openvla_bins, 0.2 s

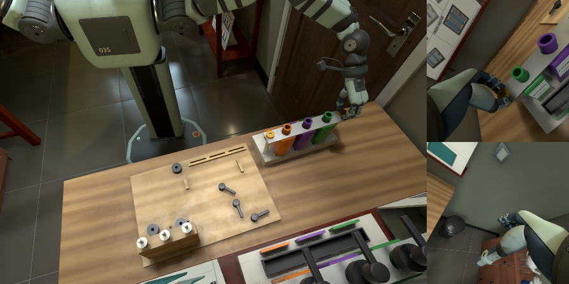R -618 -77 425, 4 54 84, -22 82 -52, 81, tips 13 -10 103, 18 89 104, 3 90 105, -11 90 102. L 408 -96 761, 2 53 84, -28 -81 52, 20, tips 15 -23 104, 20 -56 106, 4 -55 105, -8 -34 50. Base. Camera 1536, -3 -54 -84

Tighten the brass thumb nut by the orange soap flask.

128 128 128 128 128 128 255 128 128 128 128 128 128 128 128 128 128 128 128 128 129 128 127 112 104 62 128 128 128 128 127 128 128 127 128 128 128 128 128 128 128
